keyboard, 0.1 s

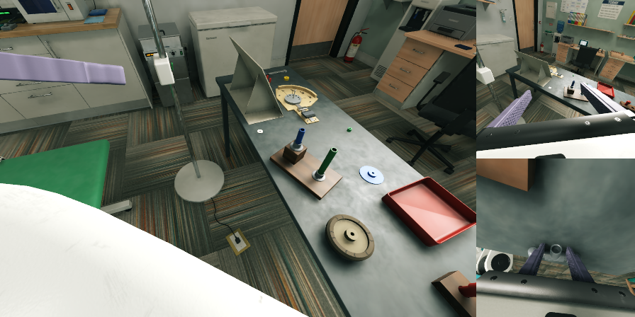R 518 550 -344, -53 79 -30, 49 0 -87, 53. L -226 138 295, 67 39 63, 74 -28 -61, 128. Base. Camera 570, 0 77 64, 100 0 0

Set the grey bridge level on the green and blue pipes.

R> x40
